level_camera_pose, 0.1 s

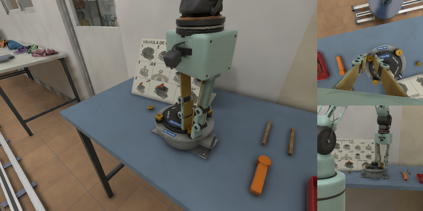R 76 284 330, 0 100 0, -53 0 85, 29. Base. Camera 406, -3 54 84, 100 6 0
R519571332500600500447500585029 B500500500

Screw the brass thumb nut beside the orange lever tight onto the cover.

R519571332500600500447500585035
